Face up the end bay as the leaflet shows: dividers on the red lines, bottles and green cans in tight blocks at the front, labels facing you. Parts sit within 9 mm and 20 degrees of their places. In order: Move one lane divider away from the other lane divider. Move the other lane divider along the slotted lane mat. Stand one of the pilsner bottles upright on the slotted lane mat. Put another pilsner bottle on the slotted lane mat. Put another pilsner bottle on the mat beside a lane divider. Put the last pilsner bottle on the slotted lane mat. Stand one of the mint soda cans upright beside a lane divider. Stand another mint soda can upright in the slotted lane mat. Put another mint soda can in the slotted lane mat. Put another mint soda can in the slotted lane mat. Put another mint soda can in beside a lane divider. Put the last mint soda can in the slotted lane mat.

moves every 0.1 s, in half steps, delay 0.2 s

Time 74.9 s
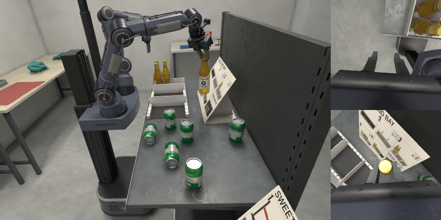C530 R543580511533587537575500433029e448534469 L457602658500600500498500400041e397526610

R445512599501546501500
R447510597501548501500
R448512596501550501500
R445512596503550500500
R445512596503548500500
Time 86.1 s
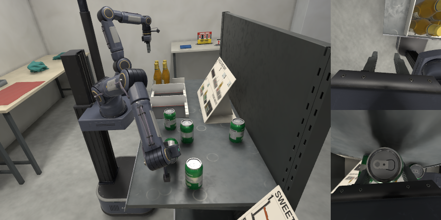C530 R493656423518558580404528502065e461572433 L457602658500600500498500400041e397526610

R447448600472500499500
R450452600472500499500
R450454603470502500500
R454458601469502501500
R460462601469500501500
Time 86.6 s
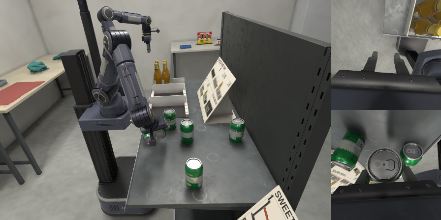C530 R481643447521576562404529496065e445539455 L457602658500600500498500400041e397526610

R465466595469500501500
R470470592467500500500
R479472589466502499500e396516484
R486474584465502500500e449510494
R491478584463502502500
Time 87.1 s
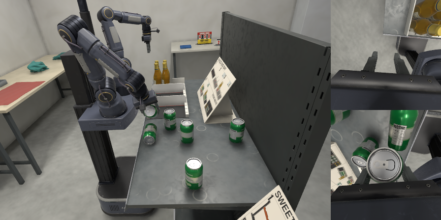C530 R471634474520591536404526488065e401529460 L457602658500600500498500400041e397526610

R499482588460502502500
R510486596458502502500
R522490604455502502500
R535494610455502502500
R544498613456502504500e666500624
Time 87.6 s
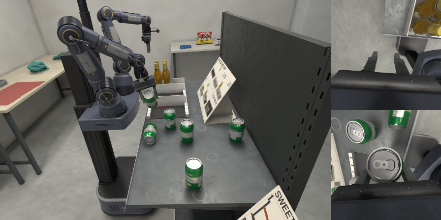C530 R470629498519598499404519481065e406528461 L457602658500600500498500400041e397526610

R546502607463502505500
R548504608469500504500
R545506605475500504500
R543506610476502503500
R539506603480500501500
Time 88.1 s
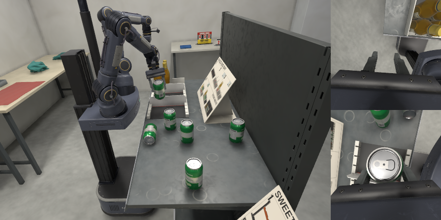C530 R481629528515591462403507477065e446530492 L457602658500600500498500400041e397526610

R528504588486500501500
R518502560492500500500
R510500536496500502500
R504498517
hold
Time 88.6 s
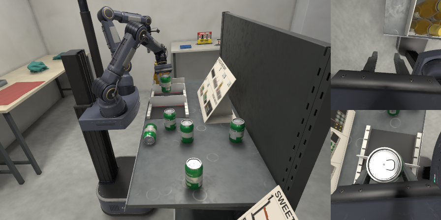C530 R491632553513584447403500477065e457543521 L457602658500600500498500400041e397526610

hold
hold
hold
R500496497
R500496494
hold
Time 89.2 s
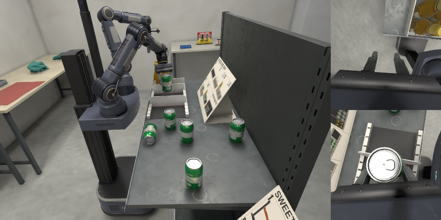C530 R491632556512584447403500477065e458545523 L457602658500600500498500400041e397526610

hold
hold
R496520499499500499500e510510504
R494544497
R494566495
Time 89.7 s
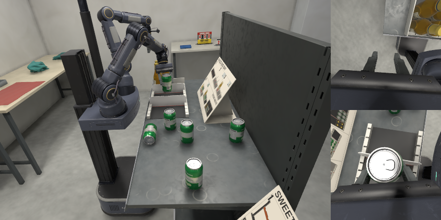C530 R492632555513584447403500477065e458545523 L457602658500600500498500400041e397526610

R494574495
R491568495
R491556495
R493540496
R497524497
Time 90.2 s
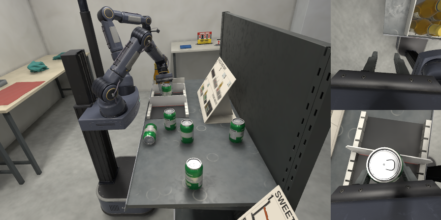C530 R490650555513583446403500477065e462551528 L457602658500600500498500400041e397526610

R497510497
hold
hold
hold
R499506499501500501510
R499506499501500501509
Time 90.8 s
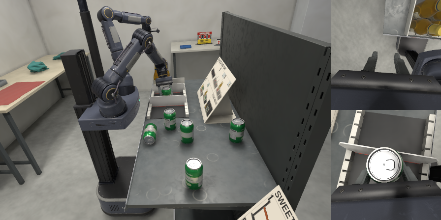C530 R490654554513583446403500477065e463554530 L457602658500600500498500400041e397526610

hold
hold
hold
hold
hold
hold
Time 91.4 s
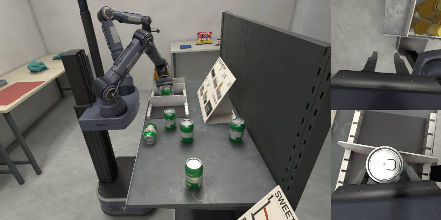C530 R490655554513583446403500477074e464554530 L457602658500600500498500400041e397526610

R499476499
R497452497e492480482
R497434497e487472475
R498426496e483470474
R499426499e482470478
R499434499500498500500e483476480
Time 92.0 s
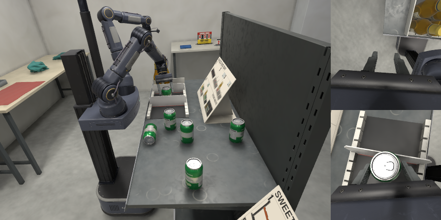C530 R490647554513584446403500477074e462550527 L457602658500600500498500400041e397526610

R497450497503492506500
R495468490509482514500
R492474471517468520500
R486472450525454526510
R480472433531444528500
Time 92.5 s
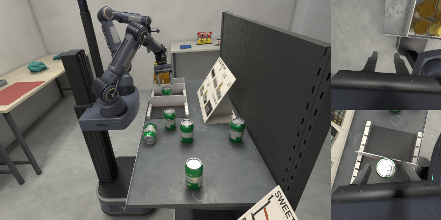C530 R490632554512586450405496470074e458543519 L457602658500600500498500400041e397526610

R478476423532438527500
R478478420532434524500
R475482420534434520500
R477486425535434515500
R478488426534434510500
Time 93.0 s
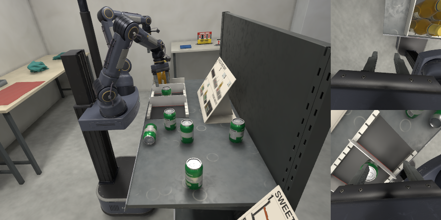C530 R485625536508598481435491424084e450533484 L457602658500600500498500400041e397526610

R480492430533438506500
R480494436531442501500
R482496440531444496500
R483498441531444493500
R483500441529448492500
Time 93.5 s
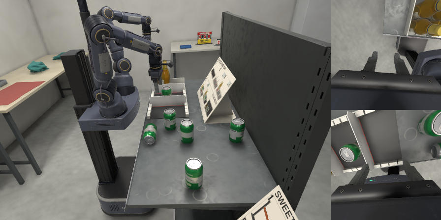C530 R480623517502599516488516402084e427530461 L457602658500600500498500400041e397526610

R484502440531448487500
R483504441532448486500
R481506437533448481500
R481510434536450476500
R480516427538448473500
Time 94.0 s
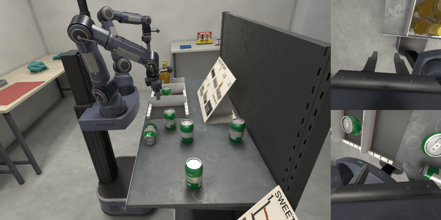C530 R476623501496590544537542417084e414528460 L457602658500600500498500400041e397526610

R478522418541446467500
R477528412542450463500
R476538408542454460500e546550417
R477546412538460461500
R482548427532470467500
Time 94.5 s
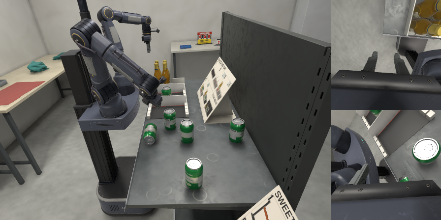C530 R470628480491570571580548463084e421533452 L457602658500600500498500400041e397526610

R486542447524478473500
R491530468516486482500
R495516485508492491500
R498508496
hold
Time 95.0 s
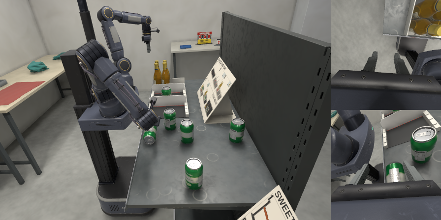C530 R466639463488550586596529497084e429549432 L457602658500600500498500400041e398526610

hold
hold
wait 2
R499498504
hold
hold
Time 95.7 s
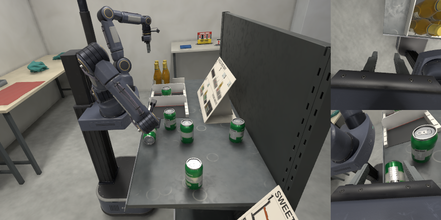C530 R466640462487549586596528499084e429550431 L457602658500600500498500400041e397526610

hold
R500522500
R500546500500502500500
R500562500
R500568500
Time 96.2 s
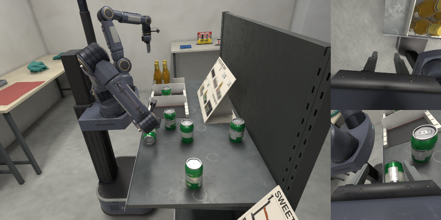C530 R466642462487549586596528499084e430551430 L457602658500600500498500400041e397526610

R499562501499500499500
R497554500499500499460
R497536500499500499460
R500518500499500499460
hold
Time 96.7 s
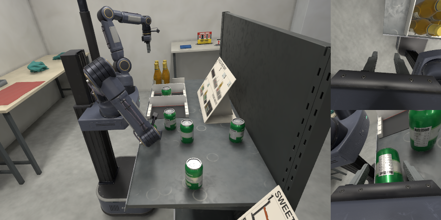C530 R467659462488549586596527498084e435563423 L457602658500600500498500400041e397526610

R499500501
R497498500500500500460
R497498500500500500490
R497498500500500500490
R499498501500500500490
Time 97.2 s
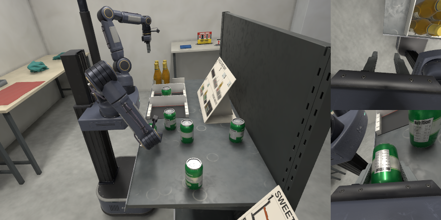C530 R467661462488550586596527498065e436564422 L457602658500600500498500400041e397526610

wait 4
R497484503496500502500
R498468509492500503500
R496456529485498508500
R497450551476498511500
R497444575469500513500
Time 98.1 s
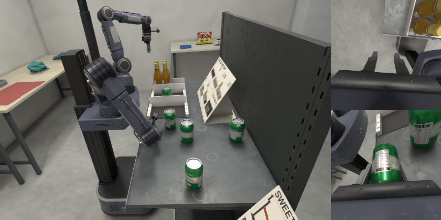C530 R467658463487552584596528497065e435560424 L457602658500600500498500400041e397526610

R497440592465500514500
R499440602462500515500
R501442600462500515500
R503444600461502513500
R508448602458504513500
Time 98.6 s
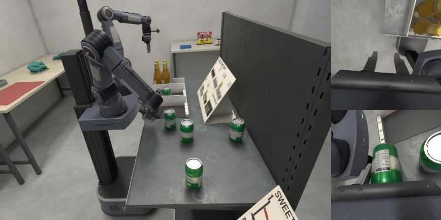C530 R466644484479573565592537487065e431539444 L457602658500600500498500400041e397526610

R512452600457506512500
R516452601454506509500
R521454605451506509500
R526458605449506508500
R532464605449508505500
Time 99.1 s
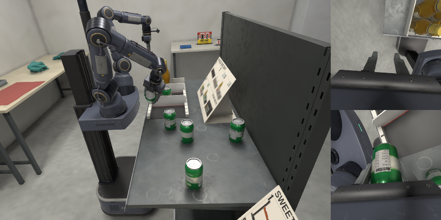C530 R469631511472591531587538468065e432532458 L457602658500600500498500400041e397526610

R535468605452508502500
R539472606453508501500
R540478604457506499500
R540486604462504498500
R543492604464504497500
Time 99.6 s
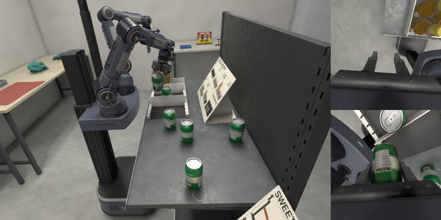C530 R479621540468594488583522448065e458537485 L457602658500600500498500400041e397526610

R540500593471504496500
R531506579479502497500
R521508557486502498500
R511506532493502499500
R505500513
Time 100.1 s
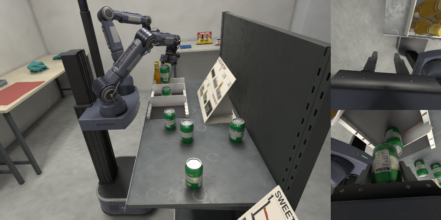C530 R489620567469587461581503441065e469554523 L457602658500600500498500400041e397526610

R501498501
hold
hold
hold
hold
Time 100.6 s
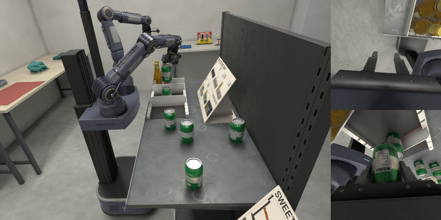C530 R491621572469586458580500441065e469559530 L457602658500600500498500400041e397526610

R497496494
hold
hold
hold
R497518497
R496544496
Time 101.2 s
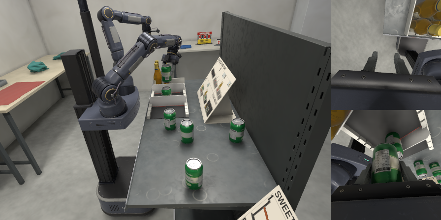C530 R491621571469586459580500441065e469559529 L457602658500600500498500400041e397526610

R496568496
R494578497
R494584497
R493582499
R493572499
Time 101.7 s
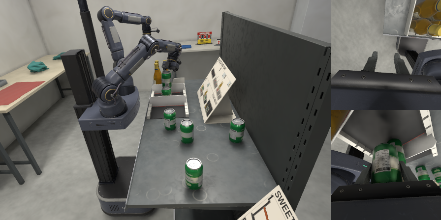C530 R491635571469585458581500441065e471563530 L457602658500600500498500400041e397526610

R493556499
R494540497
R497524497
R499510499
hold
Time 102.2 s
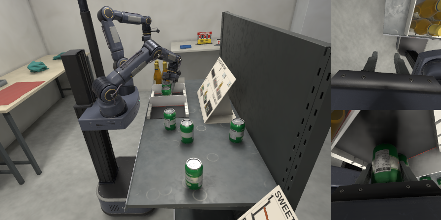C530 R489654571469585458580500441065e474570533 L457602658500600500498500400041e397526610

hold
R497502497500500500510
R497502497500500500509
hold
hold
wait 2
